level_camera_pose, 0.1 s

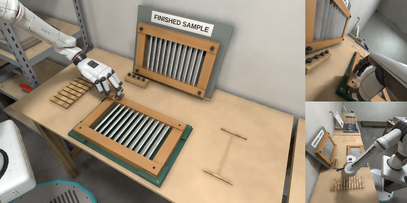R -196 677 723, 24 96 -14, 83 -28 -48, 53, tips 22 29 176, 34 103 178, 9 103 178, -14 57 94, -30 56 85. Base. Camera 736, 0 71 70, 100 0 0
R451669431524596486583472452053t500500500i500500500m500500500r500500500l500500500 B500500500

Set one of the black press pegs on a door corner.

R451667431524596486583472452052t499501500
